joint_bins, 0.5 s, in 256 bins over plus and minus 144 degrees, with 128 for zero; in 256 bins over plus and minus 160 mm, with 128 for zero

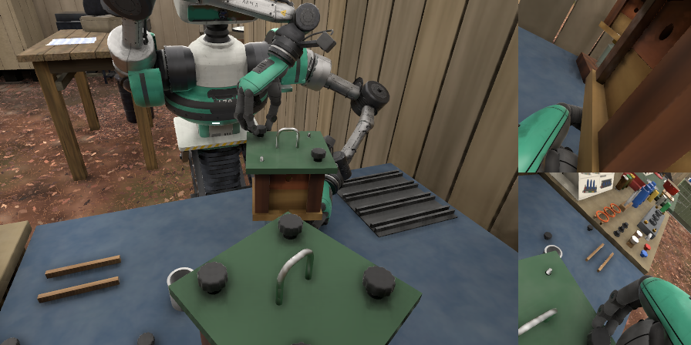R joints 147 0 -110 90 122 -109 154, 410 18 258, 1 1 -100, 18 -98 -1, 19, tips 14 28 124, 24 62 125, 6 63 124, -10 43 56, -22 42 51. L joints 40 66 -61 118 127 -1 9, 475 64 57, 1 -95 -30, -100 -1 0, 78, tips 15 1 125, 24 -92 125, 6 -92 125, -10 -42 56, -22 -42 51. Torso joints 196. Base. Camera 994 -167 513, -82 26 -51, 30 95 0

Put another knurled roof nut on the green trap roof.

128 127 128 127 129 127 130 10 128 128 128 128 128 128 128 128 128 128 128 128 128 128 128 128 128 129 128 128 128 128 169 128 128 128 128 128 128 128 128 128 128 128 128 128 128 128 128 128 128 128
